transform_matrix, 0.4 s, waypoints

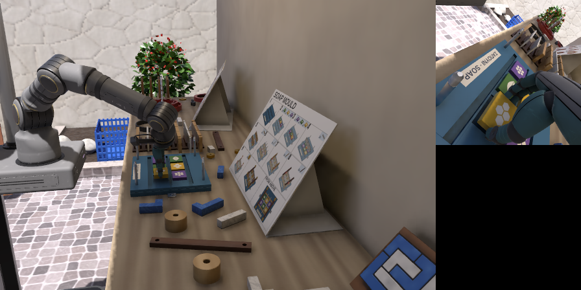R 444 -206 50, 0 0 -100, 1 100 0, 49, tips 13 8 105, 17 69 105, 3 70 105. Base. Camera 420 -1305 490, 17 93 -32, 98 -18 0
matrix: -1.000 0.007 0.002 0.444 0.007 1.000 0.001 -0.206 -0.002 0.001 -1.000 0.050; gripper: 0.049; thumb: 0.013 0.008 0.105; index: 0.017 0.069 0.105; middle: 0.003 0.070 0.105
base: 0.000 0.000 0.000

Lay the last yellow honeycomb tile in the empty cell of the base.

matrix: -1.000 0.006 -0.015 0.443 0.006 1.000 0.001 -0.203 0.015 0.001 -1.000 0.042; gripper: 0.034; thumb: 0.014 0.028 0.102; index: 0.017 0.054 0.103; middle: 0.003 0.062 0.104
